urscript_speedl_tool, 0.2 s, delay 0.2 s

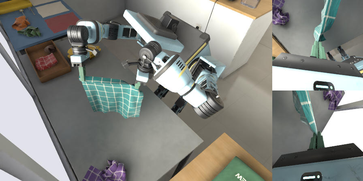R -256 620 607, -1 90 -44, -9 -44 -90, 2. L 5 632 570, -24 97 3, 10 -1 99, 2. Base. Camera 954, 0 76 65, 100 0 0

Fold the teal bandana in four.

speedl(in_tool([0.000, 0.000, 0.000, 0.00, 0.00, 0.00]), a=5) # right
rq_move(248) # right
speedl(in_tool([0.000, 0.000, 0.000, 0.00, 0.00, 0.00]), a=5) # left
rq_move(248) # left
set_base([0.000, 0.000, 0.00])
